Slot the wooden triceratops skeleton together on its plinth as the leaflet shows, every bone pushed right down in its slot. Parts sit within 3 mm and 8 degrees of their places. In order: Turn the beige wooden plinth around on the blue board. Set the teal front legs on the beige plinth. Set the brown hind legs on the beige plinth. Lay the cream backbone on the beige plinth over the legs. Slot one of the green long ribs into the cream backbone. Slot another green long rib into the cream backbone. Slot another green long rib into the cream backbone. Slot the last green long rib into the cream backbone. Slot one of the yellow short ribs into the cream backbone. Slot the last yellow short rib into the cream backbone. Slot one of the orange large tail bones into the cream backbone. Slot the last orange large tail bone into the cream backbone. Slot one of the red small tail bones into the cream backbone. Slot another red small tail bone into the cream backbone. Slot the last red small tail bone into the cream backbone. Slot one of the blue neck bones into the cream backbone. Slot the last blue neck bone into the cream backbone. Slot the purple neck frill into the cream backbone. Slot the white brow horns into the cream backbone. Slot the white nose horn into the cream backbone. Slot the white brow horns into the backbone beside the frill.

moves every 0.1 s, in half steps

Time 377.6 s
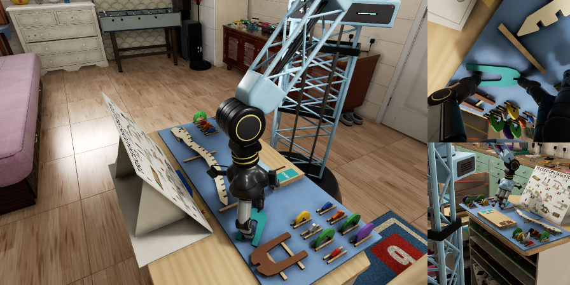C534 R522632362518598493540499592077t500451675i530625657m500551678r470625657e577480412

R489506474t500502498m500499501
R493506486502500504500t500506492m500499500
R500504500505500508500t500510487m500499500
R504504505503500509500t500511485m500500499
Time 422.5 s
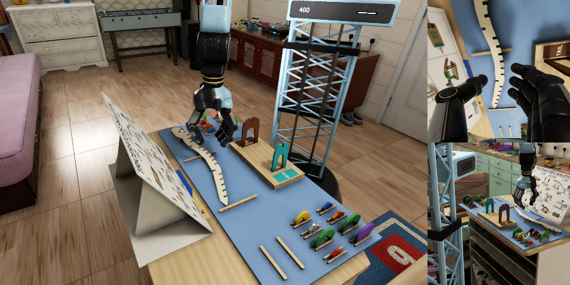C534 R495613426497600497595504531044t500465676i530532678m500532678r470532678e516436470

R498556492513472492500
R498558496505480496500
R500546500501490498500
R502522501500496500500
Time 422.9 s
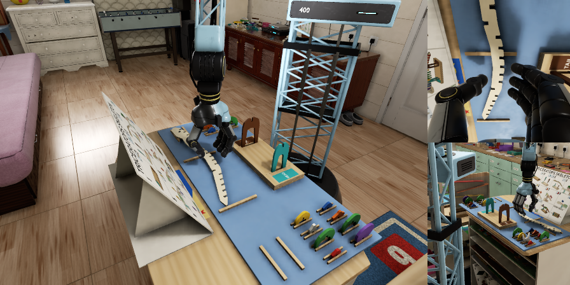C534 R495623426500600501590499543044t500465676i530532678m500532678r470532678e509448470

R500504500
hold
hold
R500514500499500502500
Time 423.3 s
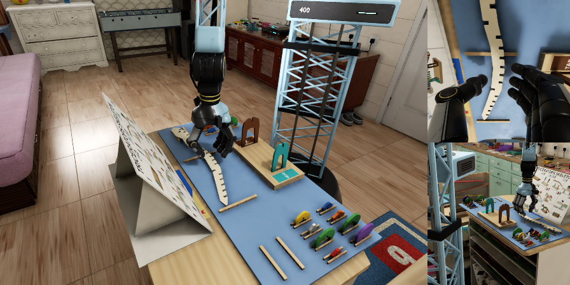C534 R495623426500600501590500543044t500465676i530532678m500532678r470532678e509449470

R501528498
R503538499
R501534498
R500526500
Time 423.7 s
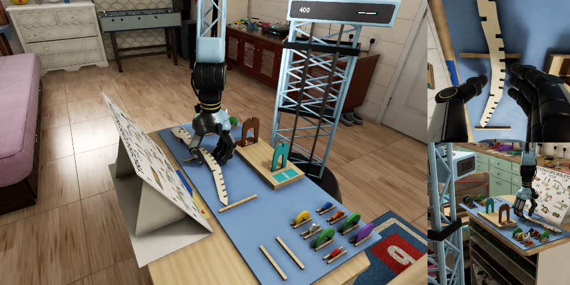C534 R495630426500600501590500543044t500465676i530532678m500532678r470532678e509454467

R500518500
hold
hold
hold
Rt500503500i500497500m500497500r500497500
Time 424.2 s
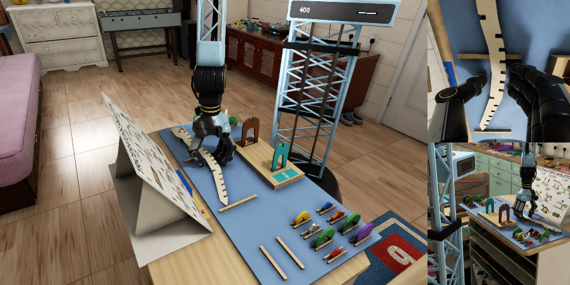C534 R495632426499600501590500543044t500465676i530532678m500532678r470532678e509455466

Rt500504500i500495500m500496500r500495500
Rt500504500m500496500
Rt500504500i500495500m500496500r500495500
Rt500504500i500495500m500496500r500496500
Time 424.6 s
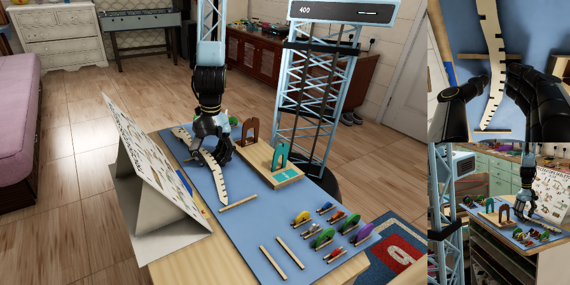C534 R495632426499600501590500543036t500469676i530527678m500528678r470527678e509455466

Rt500504500i500495500m500496500r500496500
Rt500504500i500495500m500496500r500496500
Rt500504500i500495500m500496500r500496500
Rt500504500i500495500m500496500r500496500
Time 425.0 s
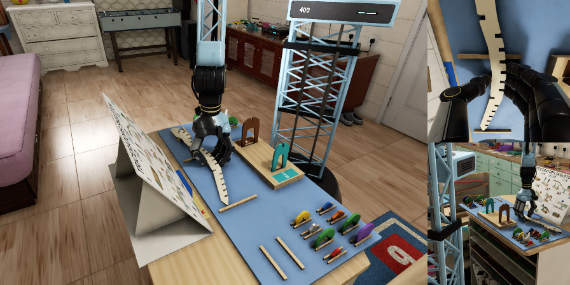C534 R495632426499600501590500543027t500473676i530522678m500523678r470523678e509455466

Rt500499500i500501500m500496500r500495500
Rt500504499i500498499m500499500r500498500
Rt500514495i500493497m500495498r500494498
Rt500524491i500487496m500490496r500491496
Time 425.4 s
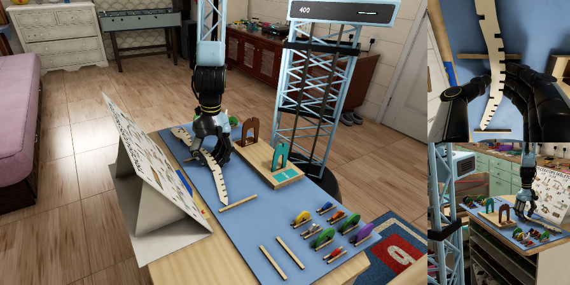C534 R495632426499600501590500543025t500474676i530521678m500522678r470521678e509455466

Rt500525489i500486495m500488495r500488495
R502494501t500524490m500488496r500487495
R505482503m500488496
R511464505500502500500r500486495
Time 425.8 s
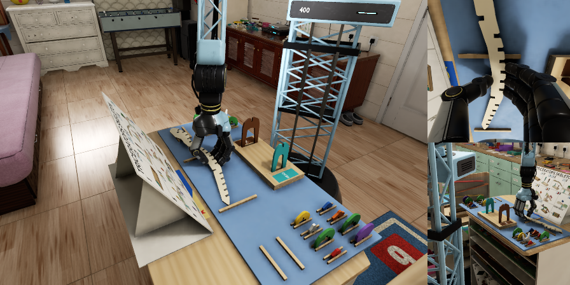C534 R495630426499600500590501543013t500482673i530517677m500518677r470518677e509454466

R516444505499508502500i500489497m500490497
R519426503500516504500t500514494
R523414501500526507500
R525416495499532509500i500492497
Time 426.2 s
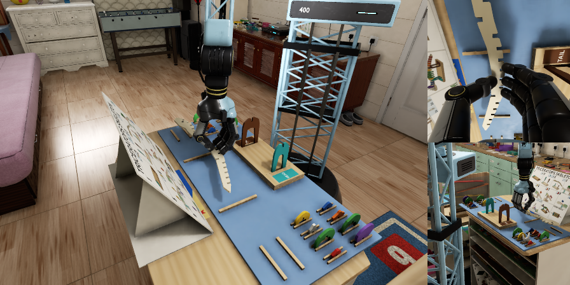C534 R499617426496600500594504533007t500485672i530514676m500516676r470516676e517440465

R522428493499536509500
R518442490498538511500
R515452491497538512500
R515456491497538512500
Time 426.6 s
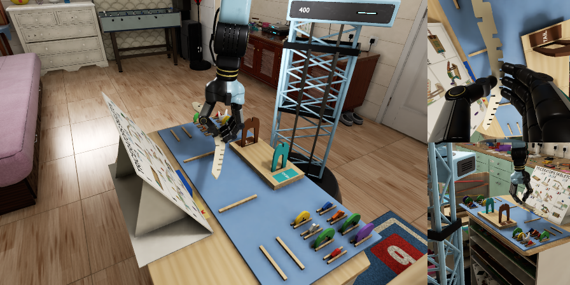C534 R502604425489599499599511508007t500485672i530514676m500515676r470516676e533427458

R514458490497538512500
R512460489496538514500
R512464489495536516500
R515466488493536515500
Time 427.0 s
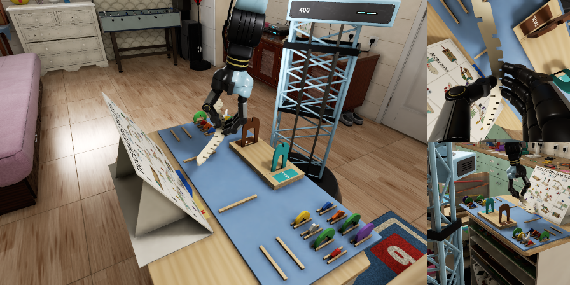C534 R504596423480598500596520481007t500485672i530514676m500515676r470516676e550420450

R512466489491536513500
R510466488491536513500
R512468489491536513500
R514470485490536512500
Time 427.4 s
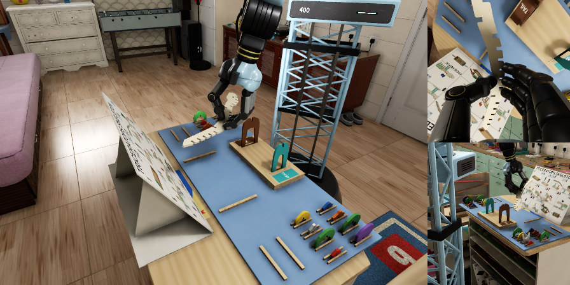C534 R507589420471596499586526456007t500485672i530514676m500515676r470516676e567417443

R513470487490536512500
R510472488488536511500
R513472487487536513500
R513474487487536513500
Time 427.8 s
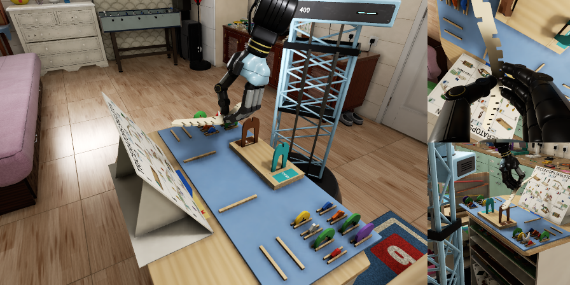C534 R509584418463593499570527434007t500485672i530514676m500515676r470516676e583416438

R512476489485536512500
R509478489485534512500
R511478490485534509500
R512480489485534509500
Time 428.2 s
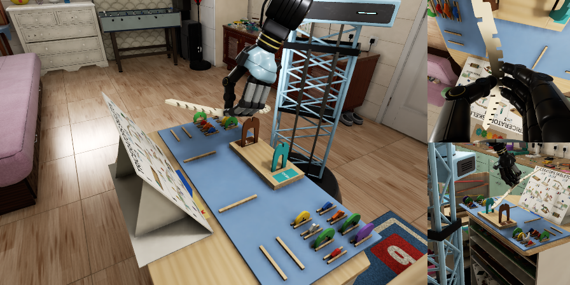C534 R511579415456590499549523416007t500485672i530514676m500515676r470516676e597417435

R512480489482534510500
R513484492480534509500
R513484492478532507500
R512486493478532505500
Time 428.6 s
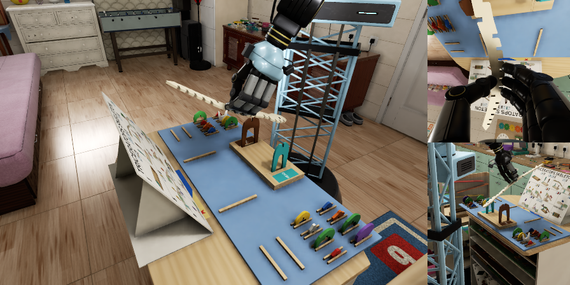C534 R513575413451587498527512404007t500485672i530514676m500515676r470516676e608418433

R510486495475530505500
R513488494473528504500
R514488497472528503500
R514490497470526502500
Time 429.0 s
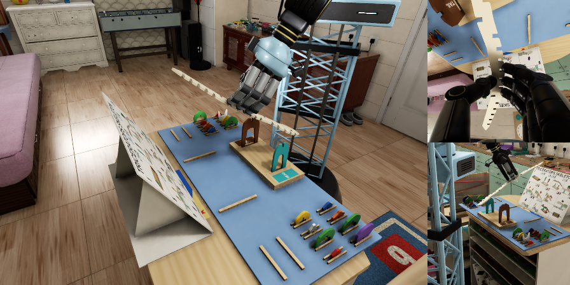C534 R516572412448585492506495400007t500485672i530514676m500515676r470516676e614417434

R510492499469526504500
R512494500469524504500
R513494499468522505500e506496506
R513496501468522505500e501496506
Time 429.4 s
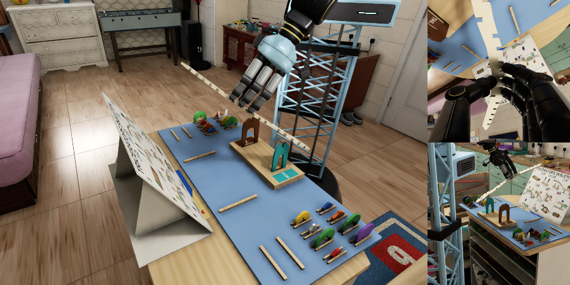C534 R518571411443581483490473404007t500485672i530514676m500515676r470516676e616416435

R511498505468522505500
R512498503468522505500
R512500503467522507500
R514502504467522507500
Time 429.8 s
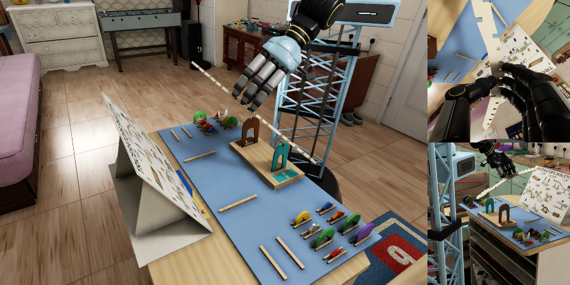C534 R520570411437573475477451416007t500485672i530514676m500515676r470516676e617417435

R513504506467522507500
R513504506468522508500
R513504506468522508500
R516506508468522508500
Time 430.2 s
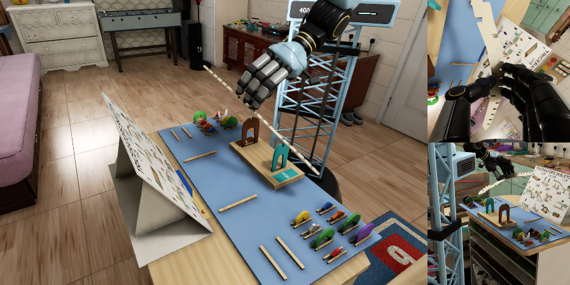C534 R523571412429563470468433433007t500485672i530514676m500515676r470516676e619421432

R515508510470522509500
R516512513469522511500
R519514515468522513500
R524522525469518515500
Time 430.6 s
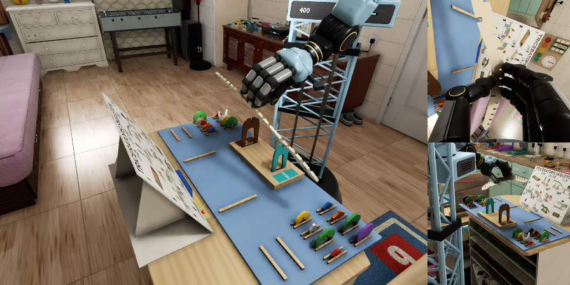C534 R526573415420551469465418455007t500485672i530514676m500515676r470516676e625430427

R530530534469512518500
R534542546470504516500e529610452
R537550557471496515500e484618447
R534556565472492513500e448628445
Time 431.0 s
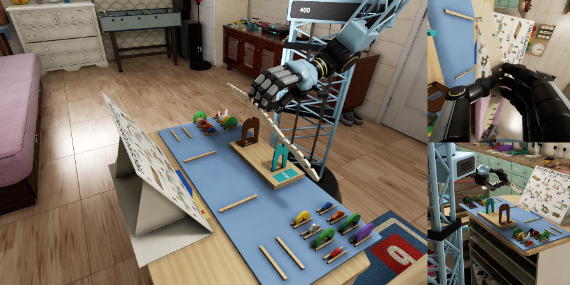C534 R533579423414535464473407475007t500485673i530513676m500515676r470516676e629449418

R529558562472494513500e443636449
R525554554474494511500
R521548545477496514500
R515544536480498520500
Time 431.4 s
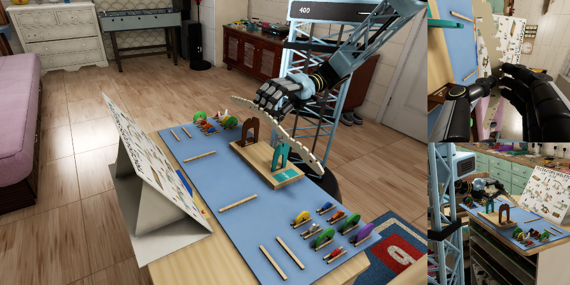C534 R538590434413521456481402491007t500485673i530513676m500515676r470516676e624476410

R509538523482500520500
R502536511490500515500
R500524504495502508500
R499514502
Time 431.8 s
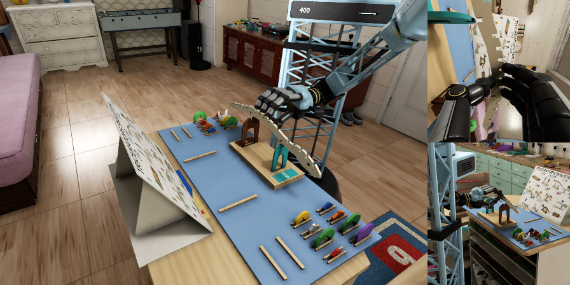C534 R539596437411507455492400499007t500485673i530513676m500515676r470516676e627495409

hold
hold
hold
R502500501497498501500
R503502502493498503500
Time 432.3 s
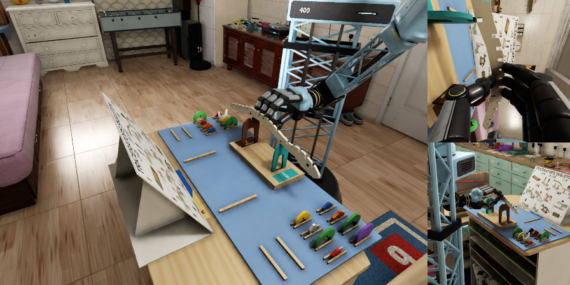C534 R539597437411507455492400500007t500485673i530513676m500515676r470516676e627496409

R502504504491498503500
R502504504491498503500
R502504504491498503500
R503504502492498505500
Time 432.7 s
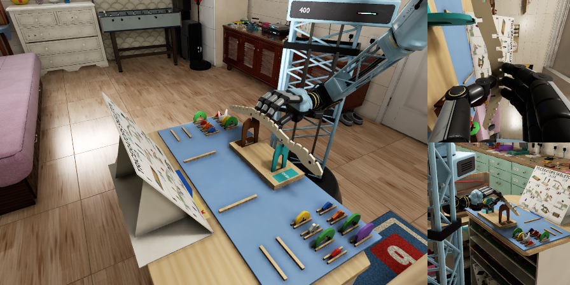C534 R540597437412502453495400506007t500485673i530513676m500515676r470516676e628501409

R502508501
R500510500
R499512502499500502500
R500510500
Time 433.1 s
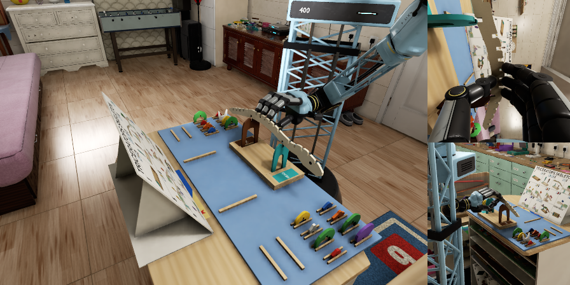C534 R540599437412499453496400508007t500485673i530513676m500515676r470516676e628505410

R500512500
R500510500
R499512502
R500512500
